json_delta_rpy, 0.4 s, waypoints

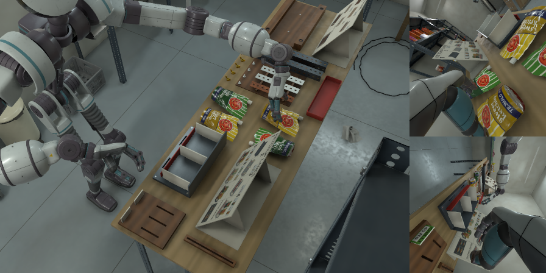R 577 -265 197, 84 -14 -52, 17 98 1, 34, tips 21 31 153, 30 85 154, 5 85 154. L 910 404 80, 39 2 -92, -11 99 -3, 119, tips 21 13 152, 30 -130 153, 6 -130 155. Base. Camera 1216 -812 1499, -30 51 -81, 87 50 -1

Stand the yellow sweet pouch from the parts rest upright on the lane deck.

{"right": {"position": {"x": 0.7, "y": 0.1, "z": 1.3}, "thumb": {"thumb_x": 0.0, "thumb_y": -0.6, "thumb_z": 0.0}, "index": {"index_x": 0.0, "index_y": -0.8, "index_z": 0.1}, "middle": {"middle_x": 0.0, "middle_y": -0.7, "middle_z": 0.0}}, "left": {"position": {"x": 0.3, "y": -0.1, "z": 1.6}, "rotation": {"roll": 0.0, "pitch": 0.1, "yaw": 0.0}, "thumb": {"thumb_x": 0.1, "thumb_y": 0.1, "thumb_z": 0.2}, "middle": {"middle_x": 0.1, "middle_y": -0.2, "middle_z": 0.0}}, "base": {"forward": -0.1, "left": 0.1, "turn_left": 0.0}}
